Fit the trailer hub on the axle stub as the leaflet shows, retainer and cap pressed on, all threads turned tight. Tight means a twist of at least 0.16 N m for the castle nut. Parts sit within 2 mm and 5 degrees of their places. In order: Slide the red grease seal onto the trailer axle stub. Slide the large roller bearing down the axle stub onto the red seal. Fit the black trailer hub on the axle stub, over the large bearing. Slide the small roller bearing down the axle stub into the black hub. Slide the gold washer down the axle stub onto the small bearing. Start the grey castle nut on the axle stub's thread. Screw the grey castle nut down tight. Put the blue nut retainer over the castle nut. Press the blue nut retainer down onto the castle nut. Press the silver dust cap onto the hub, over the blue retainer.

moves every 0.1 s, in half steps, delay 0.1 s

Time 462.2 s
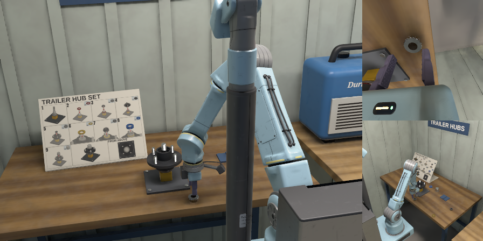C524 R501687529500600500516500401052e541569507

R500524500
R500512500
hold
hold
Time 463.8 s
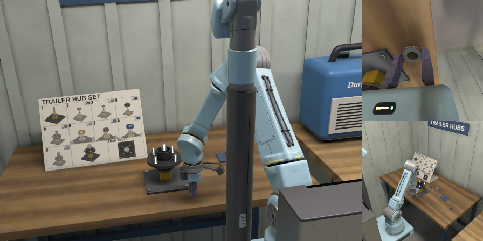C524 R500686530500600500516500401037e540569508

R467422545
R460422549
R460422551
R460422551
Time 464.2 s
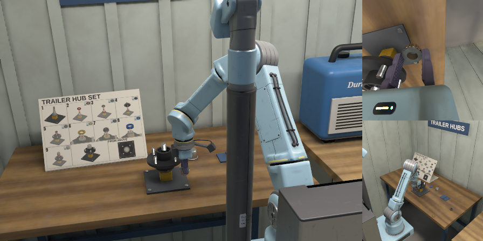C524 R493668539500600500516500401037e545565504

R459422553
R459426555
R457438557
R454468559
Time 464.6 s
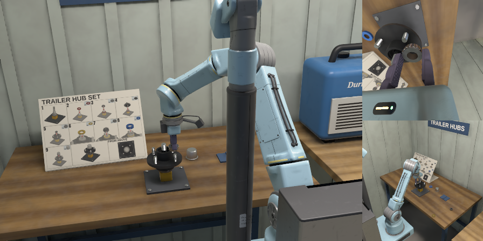C524 R484652551500600500516500401037e543566505

R454494559
R467510545
R481510527
R492506511
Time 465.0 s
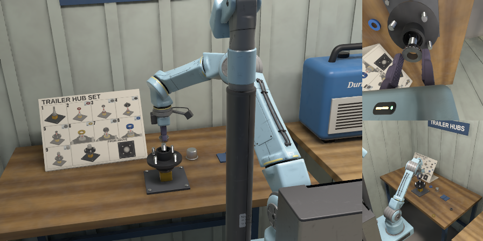C524 R476650562500600500516500401037e536574512

hold
hold
hold
R502508498
R505518497
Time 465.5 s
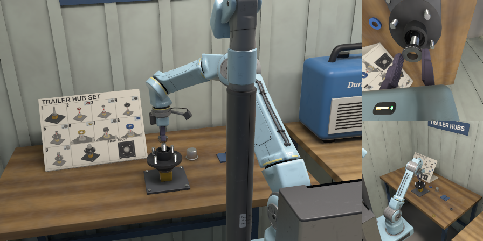C524 R476651563500600500516500401037e535575513

R502526498
R500530500
R500530500
R500528500
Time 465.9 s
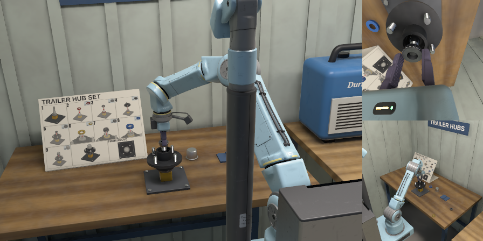C524 R476656562500600500516500401037e535576514

R500526500
R500524500
hold
R500504500
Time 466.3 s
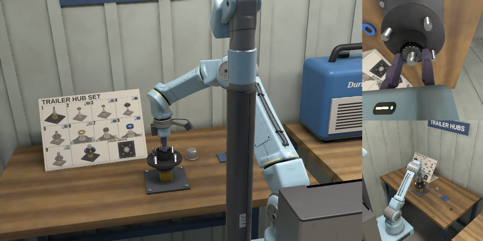C524 R476662562500600500516500401037e535578516

hold
hold
R500500498500500500513
hold
R500498500
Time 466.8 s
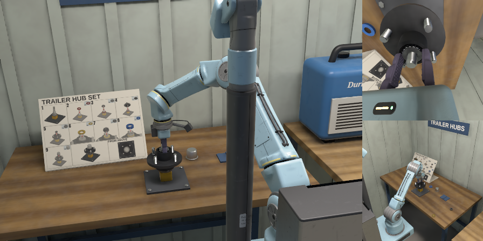C524 R476662562500600500516500401038e534578516

hold
R502498500
R500488498
R503474494
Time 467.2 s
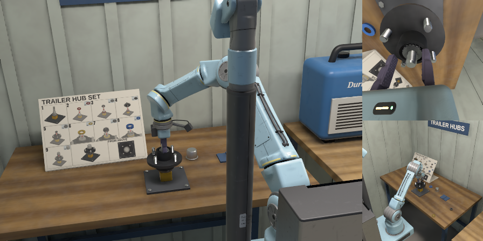C524 R476662562500600500516500401050e535578516

R521458488
R542450481
R569456478
R592472477e566454462
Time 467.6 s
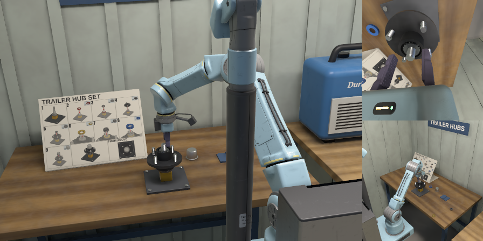C524 R481654560500600500516500401050e539573512

R606490477e571458460
R604502477e562464461
R600518478
R600530478
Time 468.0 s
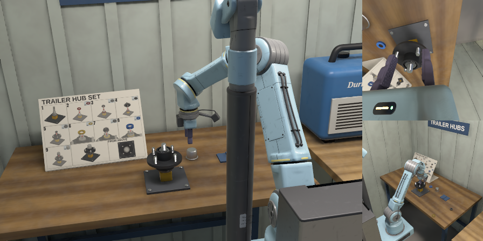C524 R502651555500600500516500401050e553563503

R598540478
R594544479
R594546479
R594546479
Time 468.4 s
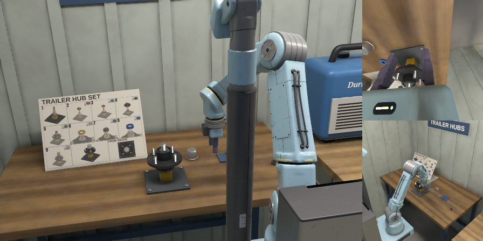C524 R523659550500600500516500401050e562560497

R594546479
R595546479
R594544479
R595546479
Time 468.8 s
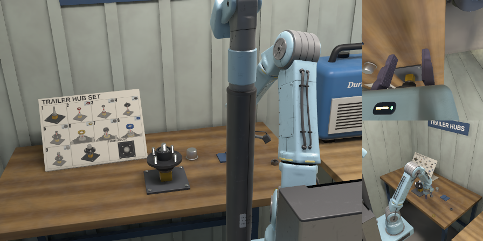C524 R544669545500600500516500401050e570559496

R595548479
R592546479
R585540481
R574536483
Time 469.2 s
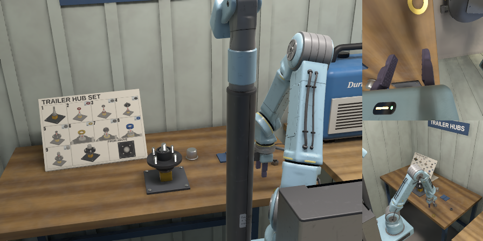C524 R565680540500600500516500401050e580561497

R553528488
R532516492
R515506497
hold
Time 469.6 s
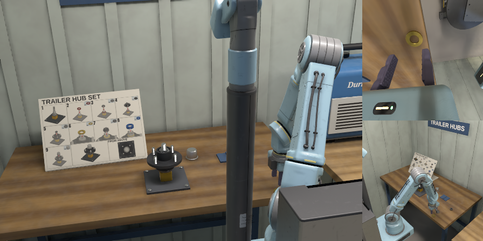C524 R577686538500600500516500401050e586564499

hold
hold
R500510500
R500522500
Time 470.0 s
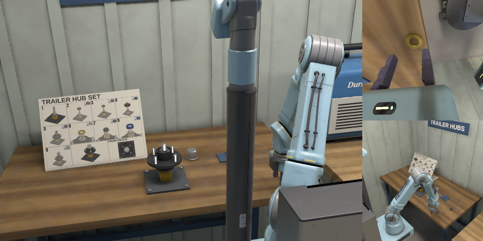C524 R577686538500600500516500401050e587564499

R500534500
R502542498
R500536498
R500524498
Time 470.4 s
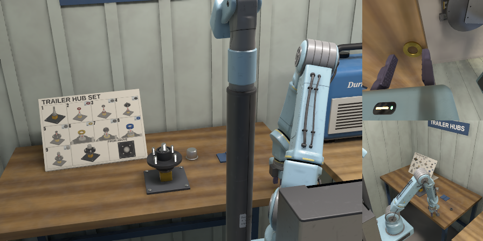C524 R578694537500600500516500401050e586568505

R500512500
hold
hold
hold
R500500500500500500460
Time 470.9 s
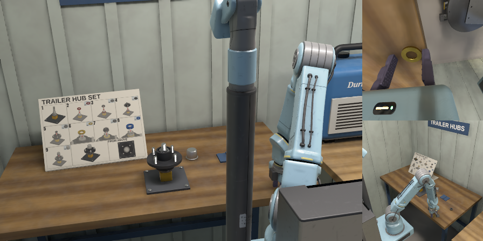C524 R578696537500600500516500401050e585570508

R500500500500500500460
R500500500500500500460
R500500500500500500461
hold
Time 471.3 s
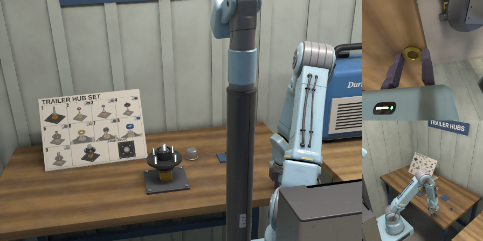C524 R578696537500600500516500401035e585570508

hold
R500496500
R500486500
R498474502
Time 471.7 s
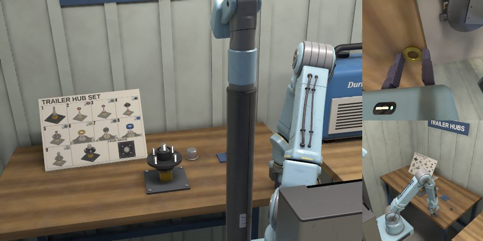C524 R578696537500600500516500401034e585569508

R481456505
R459442511
R434440516
R415448521
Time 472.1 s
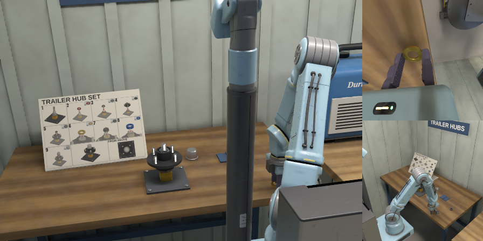C524 R573687538500600501516501401034e584564501

R406452523
R406452523
R408454523
R406452523
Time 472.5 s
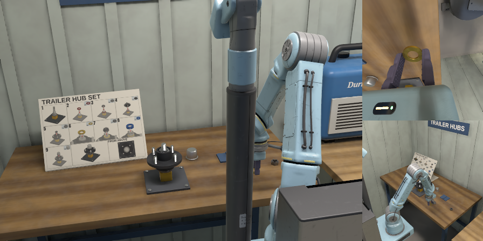C524 R554676543500600500516500401034e574560498

R406452523
R408454523
R406454523
R406454523
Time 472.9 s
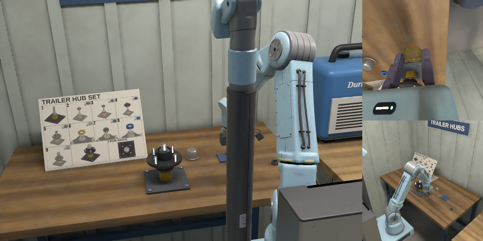C524 R533665548500600500516500401034e566560497

R406456523
R404458525
R402468524
R398476523
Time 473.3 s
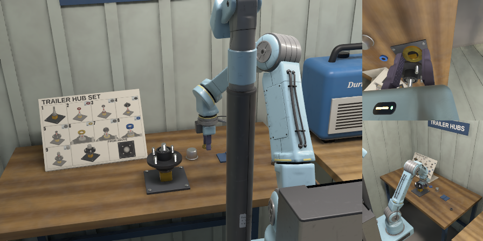C524 R513655553500600500516500401034e557561500

R396488525
R398496525
R404506525
R417510521
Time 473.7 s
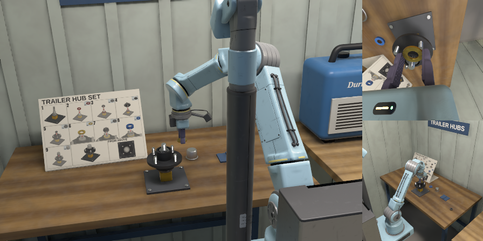C524 R490652559500600500516500401034e545569508

R440510515
R464508509
R485504503
hold
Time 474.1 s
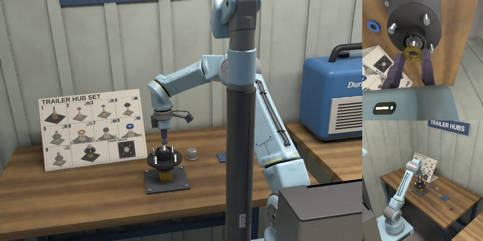C524 R476654562500600500516500401034e535576513

hold
hold
R500508502
R502520502
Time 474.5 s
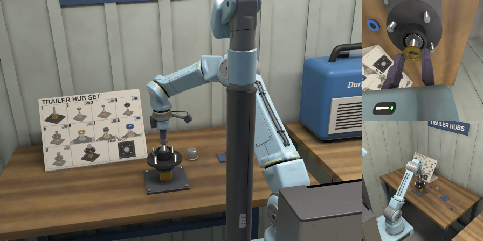C524 R476654562500600500516500401034e535576514

R502528500
R500528500e502512513
R500528500e500512512
R500524500e498508510
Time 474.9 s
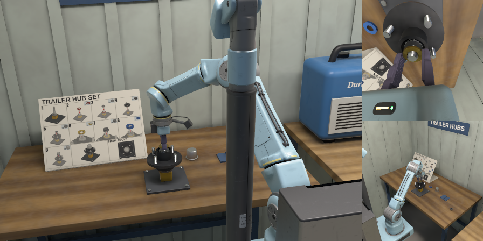C524 R476660563500600500516500401034e535578516

R498512498
R500504500
hold
hold
R500500500500500498510
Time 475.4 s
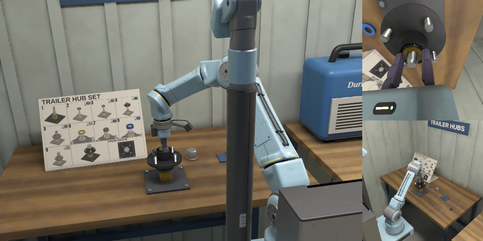C524 R476662563500600500516500401034e535579517

hold
hold
hold
R500498500
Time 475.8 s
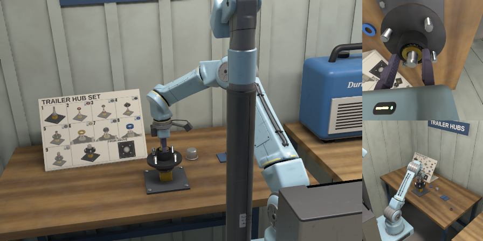C524 R476662563500600500516500401045e534579517

R500488498
R505476495
R527468497
R554470504500498500500
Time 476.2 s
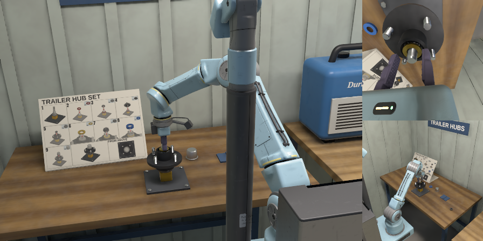C524 R477659562500600500516500401045e535577516

R579492515
R596518522500498500500
R603530527
R603530527500498502500
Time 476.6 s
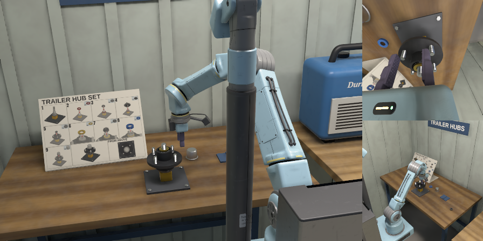C524 R495659565500600501517501401045e545573514

R603530526
R603532526500498500500
R603530526500496498500
R603530527
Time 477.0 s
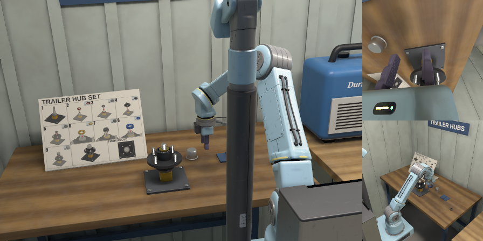C524 R517666571500600501519501402045e557572515

R603530527500498500500
R601532525
R603530526500498500500
R601528525e561522513
